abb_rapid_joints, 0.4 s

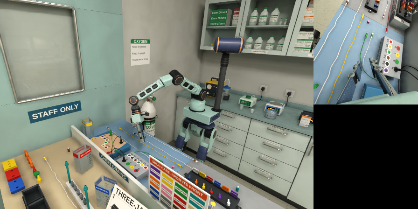R joints 4 55 -23 71 52 70 12, 654 -51 956, 12 47 -88, 80 48 36, 28. Torso joints 401. Base. Camera 1354 719 1621, -69 -63 -36, -69 72 3
MoveAbsJ [4.2,54.9,-23.0,70.6,51.6,69.7,12.2], vmax, fine, tool0;
g_MoveTo 27.9;
Set_torso [400.5];
Set_base [0.0,0.0,0.0];

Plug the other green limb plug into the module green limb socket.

MoveAbsJ [2.3,57.5,-20.8,68.7,55.8,75.1,28.0], vmax, fine, tool0;
Set_base [-0.1,0.2,0.0];
